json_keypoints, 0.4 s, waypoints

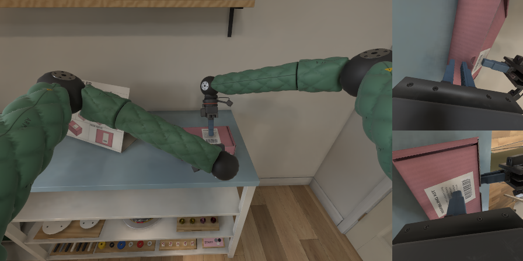R 787 -94 89, -46 -1 -89, -89 -3 46, 0. L 686 -96 47, 82 3 -57, 57 2 82, 16. Base. Head -2 35. Camera 152 -4 560, 81 -3 -58, -3 -100 0
{"right": {"points": [842.0, -91.7, 195.9, 795.9, -93.2, 84.7, 778.2, -93.9, 93.8]}, "left": {"points": [587.4, -99.5, 116.1, 696.0, -95.9, 62.1, 675.6, -96.6, 32.8]}, "base": [0.0, 0.0, 0.000], "head": [-0.033, 0.611]}

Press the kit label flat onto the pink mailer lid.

{"right": {"points": [794.4, -94.2, 190.5, 746.9, -95.2, 79.8, 729.3, -95.8, 89.2]}, "left": {"points": [589.9, -99.5, 115.9, 698.6, -95.8, 62.0, 677.9, -96.5, 32.4]}}
